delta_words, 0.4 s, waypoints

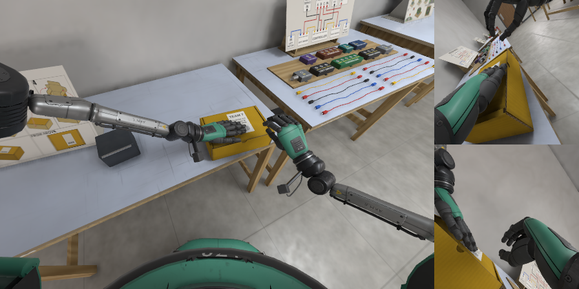R 171 400 368, -33 41 85, -34 -89 30, 14, tips 15 32 124, 21 61 125, 4 61 125, -12 62 121, -28 64 109. L 21 512 374, 25 96 14, -84 29 -45, 32, tips 56 -104 74, 27 -145 95, 5 -157 97, -18 -148 94, -40 -123 85. Base. Head 1 48. Camera 1326, 0 80 60, 100 0 0

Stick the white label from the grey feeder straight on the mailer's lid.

R right 1 away 1 tipaway 0 close 1t500501500i500500500m500500499r500500500l501499500 L left 1 down 6 away 4 tipnear 1 tipleft 2 close 3t500500500i500503501m500504504r500505505 B500500500
